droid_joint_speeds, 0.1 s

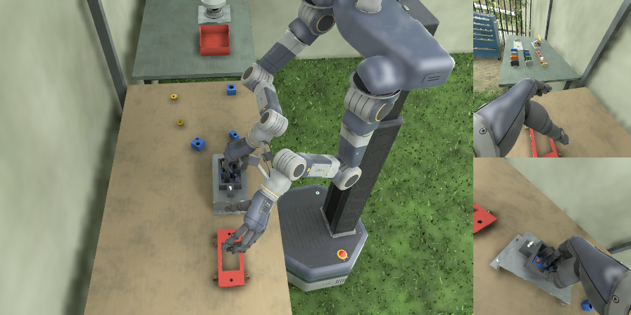R joints -11 44 -70 86 3 -99 84, 424 103 98, 2 0 -100, 99 -13 2, 12, tips 15 29 124, 15 66 125, 7 45 63, -10 43 56, -22 42 51. L joints 23 7 -3 119 -13 -68 74, 500 382 222, 74 -12 -66, -19 -98 -3, 96, tips 15 12 123, 21 -106 124, 4 -106 125, -13 -107 122, -28 -104 102. Torso joints 683. Base. Camera 572 900 1154, -12 -62 -77, -98 20 -1

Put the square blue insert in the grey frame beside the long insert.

[0.00, 0.00, 0.00, 0.00, 0.00, 0.00, 0.00, 0.87, 0.000, 0.000, 0.000, 0.000, 0.000, 0.000, 0.000, 0.000, 0.000, 0.000, 0.000, 0.000, 0.000, 0.000, 0.000, 0.00, 0.00, 0.00, 0.00, 0.00, 0.00, 0.00, 0.00, 0.000, 0.000, 0.000, 0.000, 0.000, 0.000, 0.000, 0.000, 0.000, 0.000, 0.000, 0.000, 0.000, 0.000, 0.000, 0.000, 0.000, 0.000, 0.00]
